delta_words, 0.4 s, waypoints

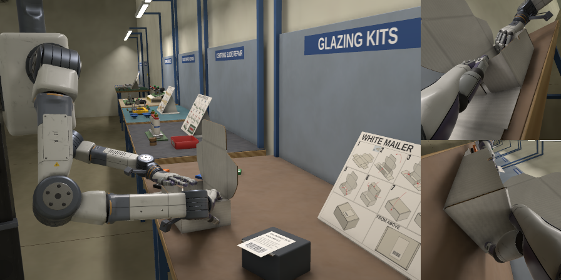R 0 453 1131, 46 75 48, -26 -40 88, 6, tips 11 37 123, 21 55 123, 4 60 124, -12 65 122, -27 74 109. L -142 474 1361, 34 80 -49, -65 58 50, 27, tips 50 -106 74, 27 -142 99, 4 -153 102, -18 -145 97, -40 -123 86. Base. Camera 480, -1 18 98, 100 3 0

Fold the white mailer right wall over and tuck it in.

R right 3 down 17 tipaway 2 ccw 1 tipright 1 close 6t507526490i500495498m500496499r500495498l499499500 L left 1 up 24 away 17 ccw 5 tipleft 6 open 2t503501501i500498497m500500500r500509510l500501501 B500500500
